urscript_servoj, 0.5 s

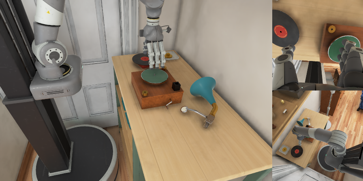R joints -26 15 -24 110 -12 66 67, 537 39 134, 0 -2 -100, 9 -100 2, 152, tips 0 -89 176, 30 87 178, 0 87 178, -30 87 178. Torso joints 697. Base. Camera 282 -742 550, 17 77 -62, 98 -21 1
servoj([-0.4587, 0.2610, -0.4198, 1.9249, -0.2038, 1.1469, 1.1612])
rq_move(0)
set_thumb([0.000, -0.089, 0.176])
set_index([0.030, 0.087, 0.178])
set_middle([0.000, 0.087, 0.178])
set_ring([-0.030, 0.087, 0.178])
set_torso([0.697])
set_base([0.000, 0.000, 0.0000])

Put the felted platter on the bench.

servoj([-0.3143, 0.2499, -0.4991, 1.9490, -0.1869, 1.1363, 1.0583])
rq_move(5)
set_thumb([0.000, -0.086, 0.177])
set_index([0.030, 0.085, 0.179])
set_middle([0.000, 0.084, 0.179])
set_ring([-0.030, 0.084, 0.179])
set_base([0.000, 0.000, 0.0002])
